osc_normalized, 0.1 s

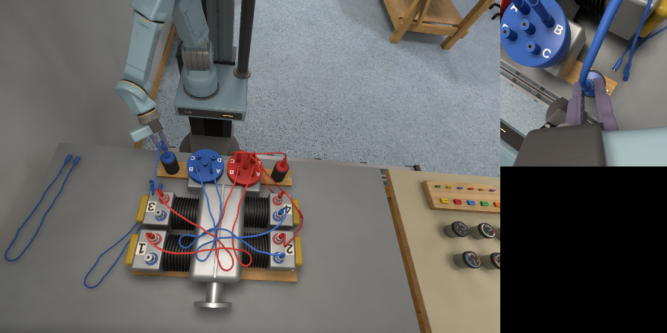R 470 -62 179, 50 41 -77, 64 -77 1, 13. Base. Camera 900 172 883, -47 7 -88, -3 99 10

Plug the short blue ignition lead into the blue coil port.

[0.001, -0.004, -0.027, 0.013, 0.000, 0.000, 0.99, 0.000, 0.000, 0.000]
